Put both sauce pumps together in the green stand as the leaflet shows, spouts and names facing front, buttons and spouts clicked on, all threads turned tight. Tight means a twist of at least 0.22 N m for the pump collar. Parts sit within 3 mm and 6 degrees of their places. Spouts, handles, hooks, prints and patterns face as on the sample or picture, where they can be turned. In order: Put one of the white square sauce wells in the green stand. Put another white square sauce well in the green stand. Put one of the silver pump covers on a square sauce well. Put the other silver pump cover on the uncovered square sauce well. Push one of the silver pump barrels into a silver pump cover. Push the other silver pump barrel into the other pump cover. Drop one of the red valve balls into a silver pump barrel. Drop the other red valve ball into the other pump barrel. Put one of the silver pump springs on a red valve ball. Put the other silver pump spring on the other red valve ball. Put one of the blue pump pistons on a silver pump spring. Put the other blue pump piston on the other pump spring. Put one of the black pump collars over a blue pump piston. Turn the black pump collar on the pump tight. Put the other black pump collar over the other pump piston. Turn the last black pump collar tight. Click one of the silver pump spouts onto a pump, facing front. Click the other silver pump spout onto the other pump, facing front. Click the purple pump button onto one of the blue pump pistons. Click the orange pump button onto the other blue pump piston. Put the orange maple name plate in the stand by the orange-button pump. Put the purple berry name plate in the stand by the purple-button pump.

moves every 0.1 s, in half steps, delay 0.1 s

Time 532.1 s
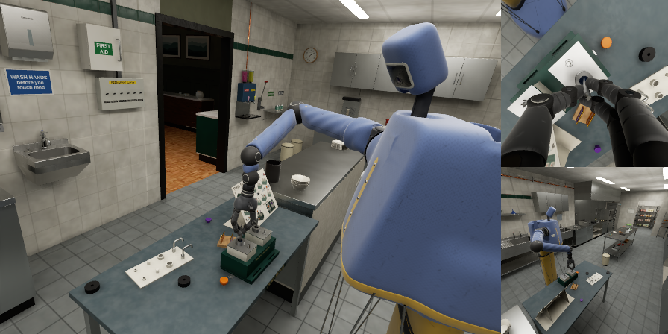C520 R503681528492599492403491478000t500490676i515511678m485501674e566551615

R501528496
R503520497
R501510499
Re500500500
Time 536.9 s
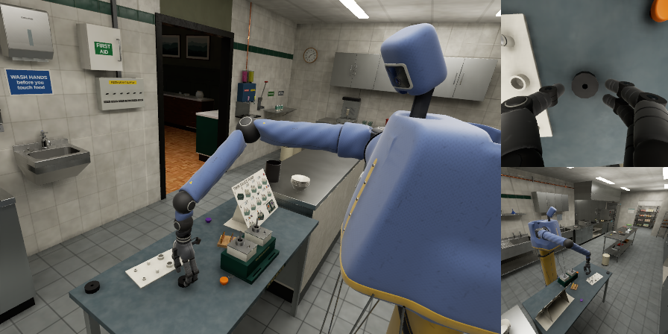C520 R444721493500600500569500427070t500453676i515545678m485545678e504565553

R503520497
R503508497
hold
hold
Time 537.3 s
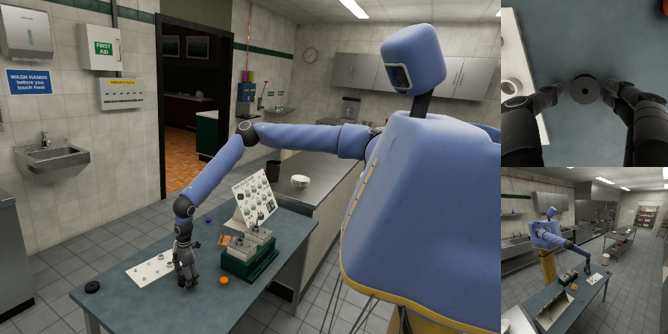C520 R444725493500600500569500427070t500453676i515545678m485545678e504569553

Rt500504500i500496500m500496500
Rt500505500i500495500m500495500
Rt500505500i500495500
Rt500505500i500495500m500495500
Rt500505500i500495500m500495500
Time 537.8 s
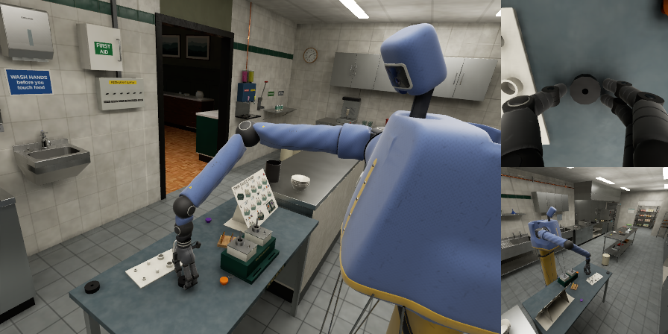C520 R444725493500600500569500427061t500458676i515541678m485541678e504569553

Rt500505500i500495500m500495500
Rt500505500i500495500m500495500
Rt500505500i500495500m500495500
Rt500505500i500495500m500495500
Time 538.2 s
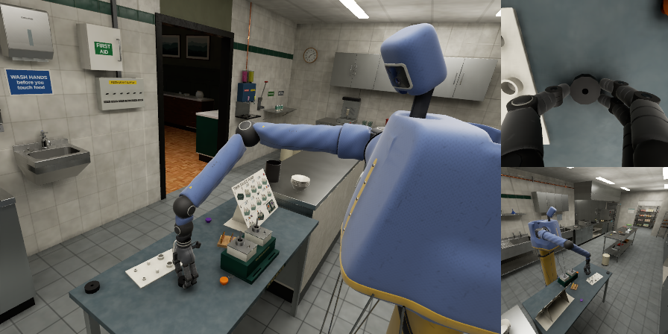C520 R444725493500600500569500427049t500464677i515535678m485535678e504569553

Rt500504499i500497499m500498499
Rt500513497i500491498m500491498
Rt500522493i500484496m500484496
Rt500524492i500482495m500481495
Rt500525492i500480495m500480495
Rt500524492
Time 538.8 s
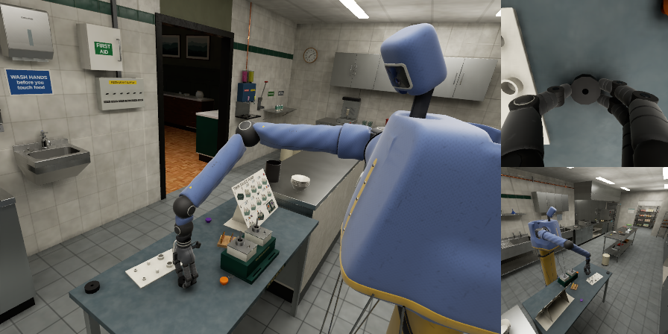C520 R444725493500600500569500427044t500466676i515533678m485533678e504569553

Ri500481495
hold
R501496499500498500500
R503478503500496500500
R509458511500488500500
R525446536500468500500e525470550
R541444559500446500500e538462569
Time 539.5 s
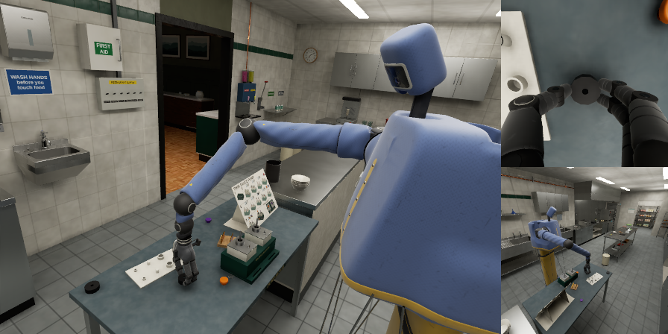C520 R444721495500600500572500430044t500466676i515533678m485533678e505566555

R551444575500432500500
R552444579500426500500e551454578
R552444577499426499500e561472585
R554444578500426497500e564472582
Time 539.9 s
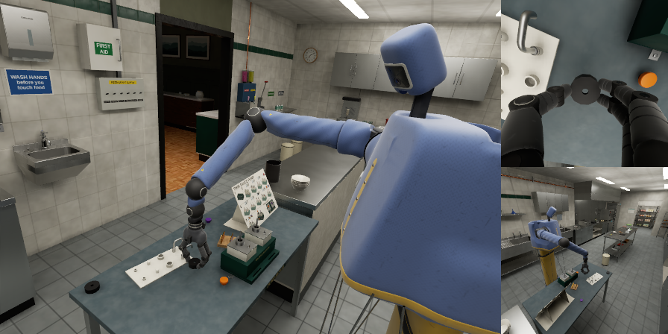C520 R454710509499600500595501469044t500466676i515533678m485533678e514555570

R556446575501424499500e565476575
R558444571500424500500e578492584
R563444568501426499500e581496581
R566444565501426499500e576476568
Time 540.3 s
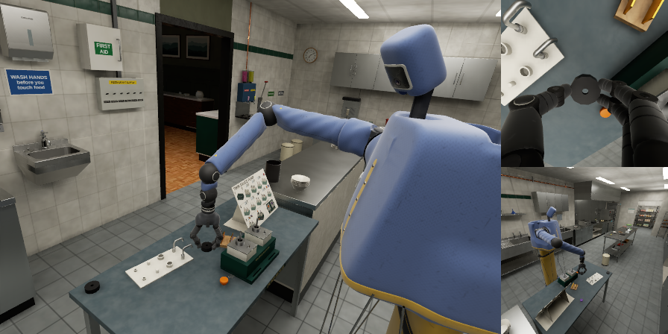C520 R465699525499600499597501523044t500467676i515533678m485533678e530550588

R570448557501426499500e578482565
R571442553501424499500e583476564
R576446547500426497500e579470553
R580446543500426497500e588484555
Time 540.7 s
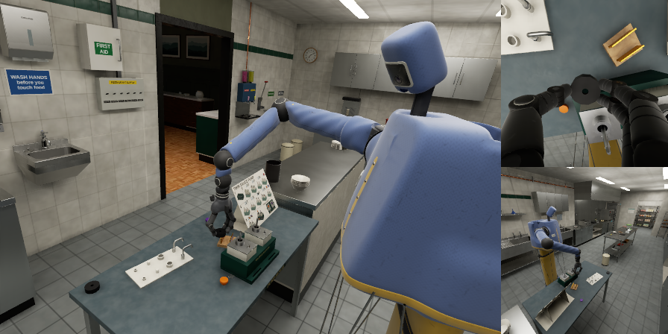C520 R480687539499600500571501570044t500467676i515533678m485533678e548545603

R584444538500426497500e593488555
R588442536501426499500e593474549
R589446532501426499500e586466539
R589444529501426499500e593466538
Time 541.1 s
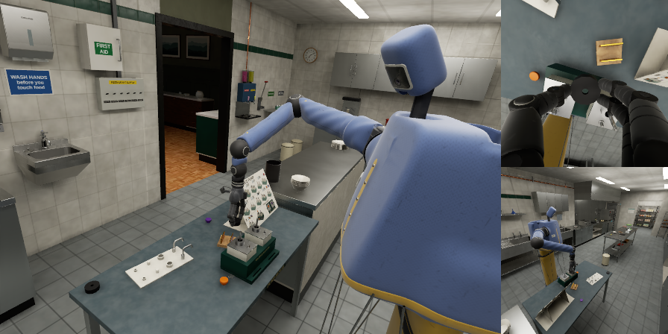C520 R497676548500600500525501597044t500467676i515533678m485533678e567540614

R591444528500424497500e600468536
R591454528500428497500e596482530
R571486523500440497500
R552530517501456499500
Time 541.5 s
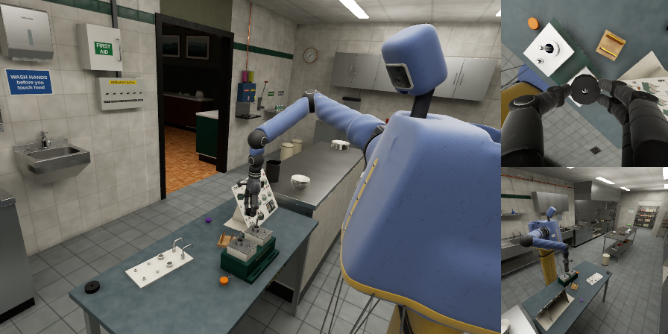C520 R516665555500600500471500596044t500467676i515533678m485533678e588534621

R527556508501476499500e521556513
R510558501e508562510
R503548497
R503532497
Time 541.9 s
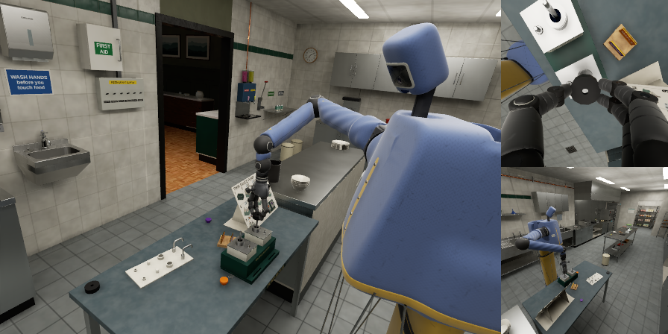C520 R523674557500600500452500588044t500467676i515533678m485533678e593542624

R503512497500500500500
hold
R501496496
hold
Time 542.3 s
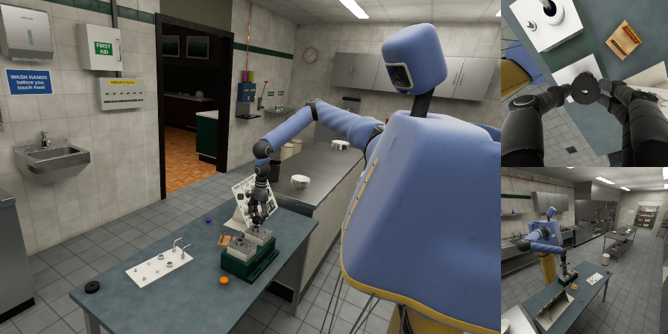C520 R523679557501600500452501588044t500467676i515533678m485533678e592545624

hold
hold
R503498500494500513500
R504500501487500526500e610522527
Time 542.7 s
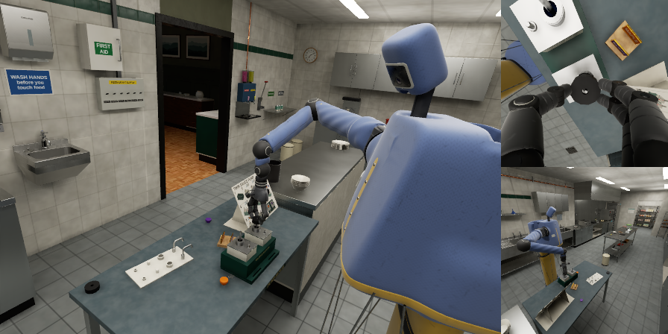C520 R523679557500600499452501588044t500467676i515533678m485533678e592545624

R509500502486500525500e602494522
R507498501490500520500e557464506
R501498496494500513500e521444497
R498498493495500509500e500440492
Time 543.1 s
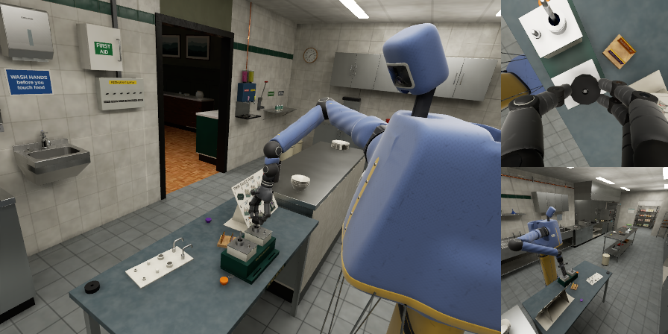C520 R524680558484598491452500588044t500467676i515533678m485533678e607543627

R498496496497502506500e498452493
R501496499499502504500e506480497
hold
hold
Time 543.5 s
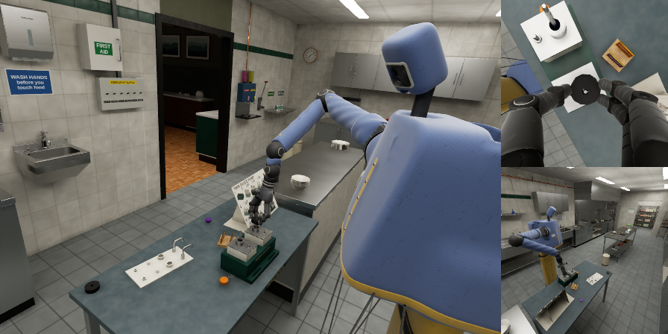C520 R523680557480598490452500588044t500467676i515533678m485533678e606533626

R503498497
hold
hold
hold
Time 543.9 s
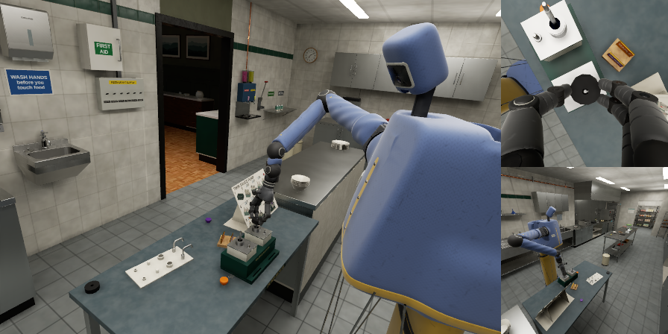C520 R523680557480597489452500588044t500467676i515533678m485533678e606533626

hold
R503498497497506500500e517514505
R503498497497512500500e523522507
R501498499499512499500e516524506
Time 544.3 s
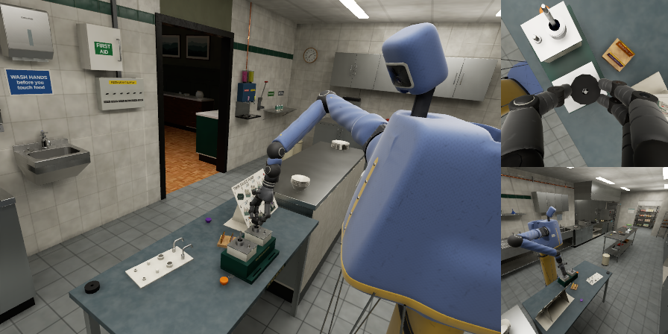C520 R523680557480597489455501589044t500467676i515533678m485533678e607534626

R500498497500510494500e496516502
R498500496504506490500e473508497
R497500494506502487500e454502491
R497500494509498484500e446504489
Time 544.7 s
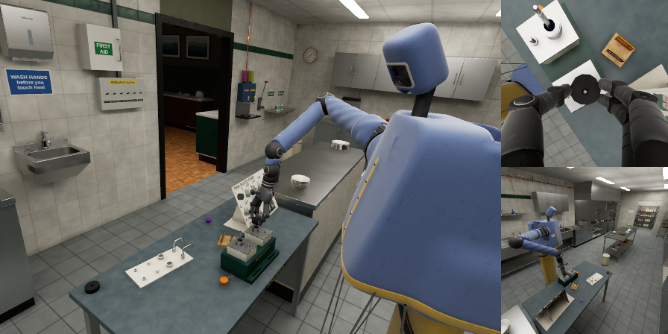C520 R523680557484598491460502592044t500467676i515533678m485533678e606536626

R498498496512496481500e438512488
R500498494512494481500e444518490
R497496494509492484500e454518491
R500498497
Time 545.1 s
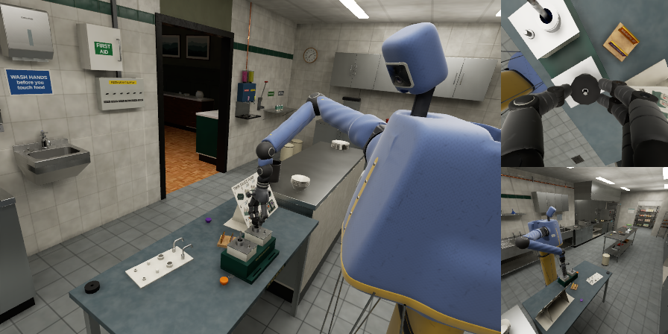C520 R523681557497600498458501591044t500467676i515533678m485533678e593538624

R500496497503498497500
hold
hold
R501510496e504522504
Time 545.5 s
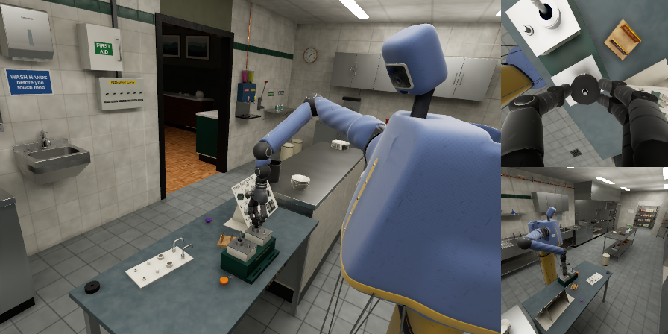C520 R523681557500600499456501590044t500467676i515533678m485533678e589539623

R501522496e502532504
R503528497501500499500e499536504
R501524499e502532504
R503520497e510536507
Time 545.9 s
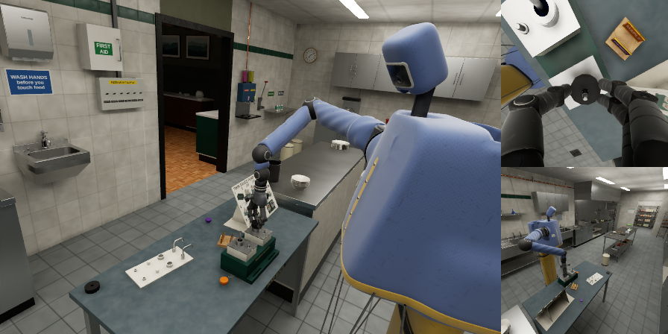C520 R523686557500600499456501590044t500467676i515533678m485533678e588545623

R503514497e513532506
hold
hold
hold
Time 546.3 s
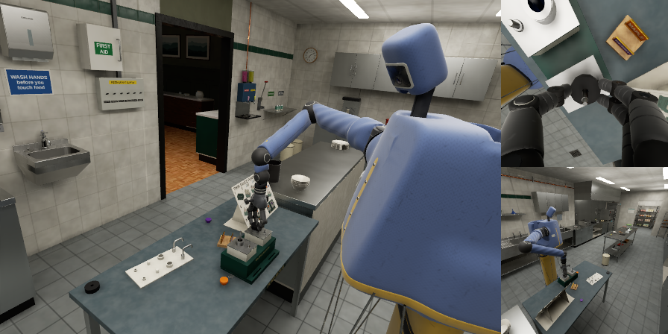C520 R523688557500600500456500590044t500467676i515532678m485533678e589549624

R501500496500534500500
R501500496500568500500
R501500496500588500500e504512501
R501500496500596500500
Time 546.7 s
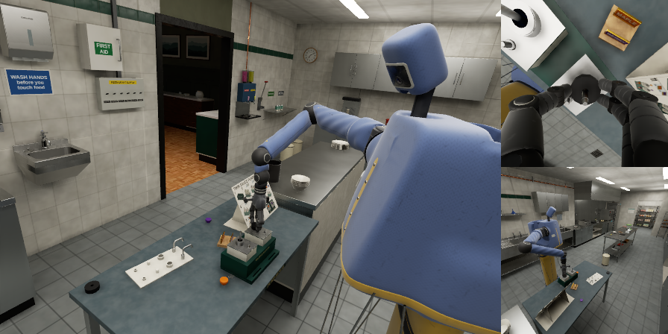C520 R523688557500600500486500599044t500467676i515532678m485534678e590550624

R500500494500600500500
R501500496500600500500e504512501
R500500497500600500500
R498500496500600500500
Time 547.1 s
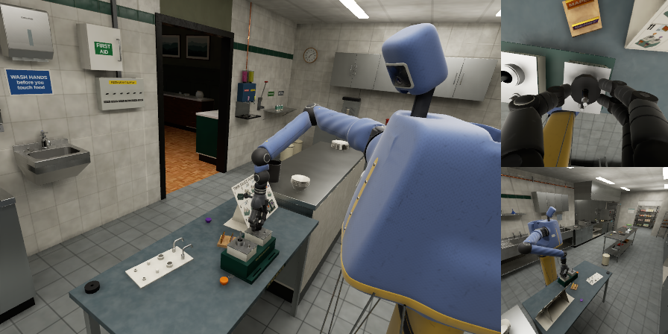C520 R522688557500600500561500579044t500467676i515533678m485534678e590552624

R500500497500602500500e504512501
R500500497500602500500
R500500497500600500500
R500500497500600500500
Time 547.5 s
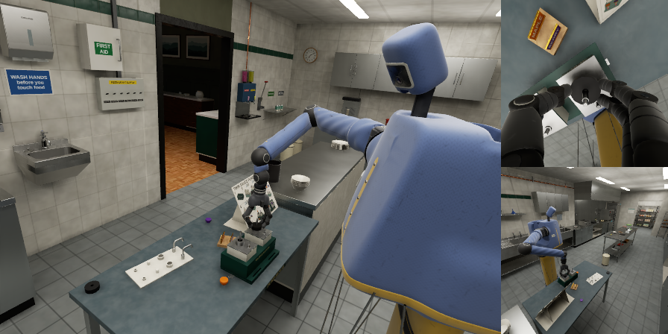C520 R522688557500600500596500527044t500467676i515533678m485534678e591554624

R500500497500600500500
R500500497500600500500
R500500497500600500500
R500500497500600500500
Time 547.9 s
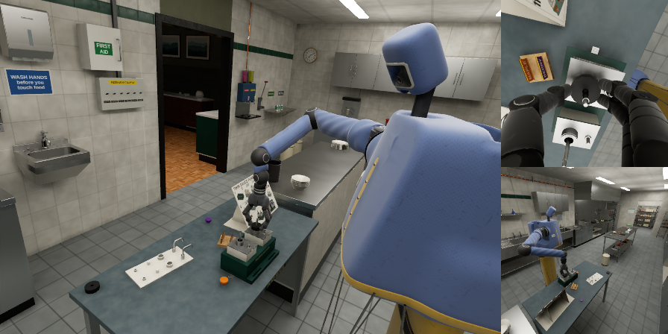C520 R522688558500600500590500457044t500467676i515533678m485534678e592557625

R500500497500600500500e501496501
R500500497500600500500
R500500497500600500500
R501500499500600500500
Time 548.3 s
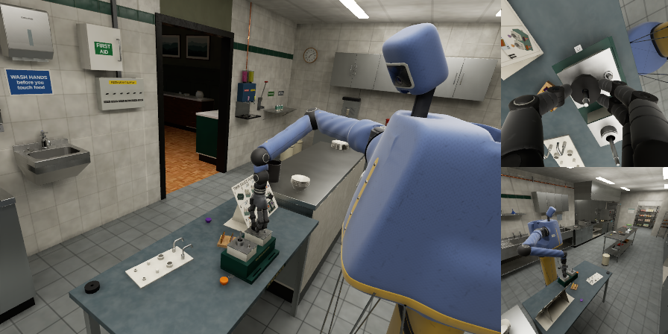C520 R522688558500600500540500408044t500467676i515533678m485534678e593558625

R501500499500600500500e509506502
R501500499500600500500
R500500497501600501500
R503500497501602501500e509506502
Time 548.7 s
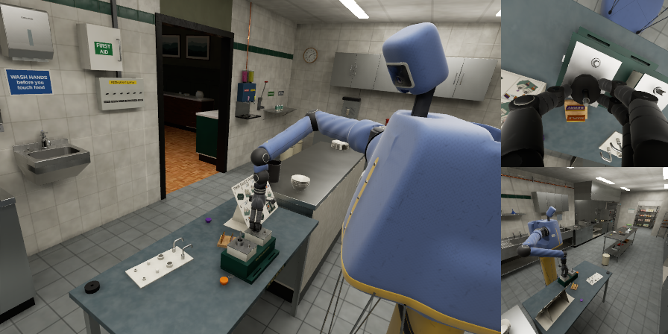C520 R523688558500600500469500405044t500467676i515532678m485534678e594560625

R503500497500600500500
R503500497500600500500
R503500497500600500500
R504500496500602500500e507506501
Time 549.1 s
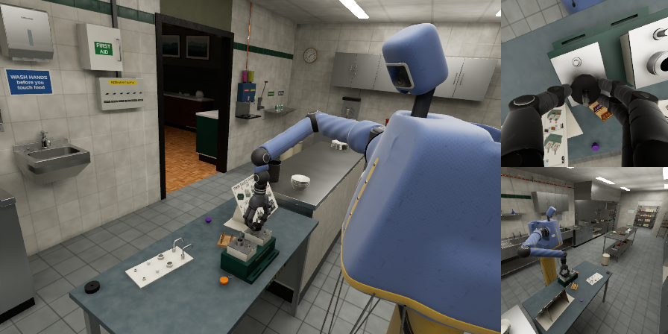C520 R523688558500600500414500449044t500467676i515532678m485534678e595561625

R504500496500600500500
R501500496500600500500
R501500496500598500500e510508504
R503500494500592500500
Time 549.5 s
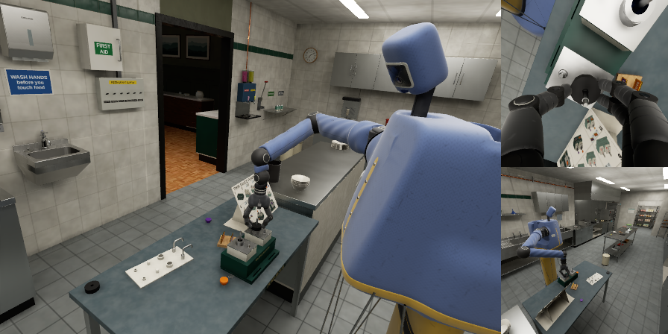C520 R523689557500600499402500519044t500467676i515532678m485534678e596563626

R501500496500576500500
R503500497500544500500
hold
hold
